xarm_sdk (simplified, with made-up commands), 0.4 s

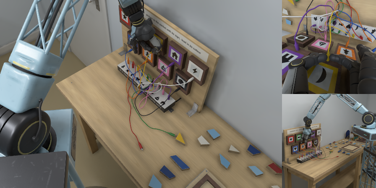R 638 -435 246, -8 -35 -93, 72 62 -30, 4, tips 0 -17 159, 30 94 177, 0 10 161, -30 95 176. Base. Camera -302 -284 1156, 60 -6 -80, -10 -99 0
arm.set_servo_cartesian([638.0, -435.5, 245.9, -162.4, 11.7, 134.4])
arm.set_gripper_position(22)
arm.move_thumb(0.0, -16.8, 159.5)
arm.move_index(30.3, 94.2, 176.5)
arm.move_middle(0.0, 10.4, 161.2)
arm.move_ring(-30.3, 94.6, 176.3)
base.move(0.0, 0.0, 0.0)

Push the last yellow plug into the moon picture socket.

arm.set_servo_cartesian([635.5, -431.1, 242.8, -162.0, 14.4, 134.7])
arm.set_gripper_position(54)
arm.move_thumb(0.0, -20.4, 159.4)
arm.move_index(30.3, 93.8, 176.9)
arm.move_middle(0.0, 13.9, 161.1)
arm.move_ring(-30.3, 94.1, 176.9)
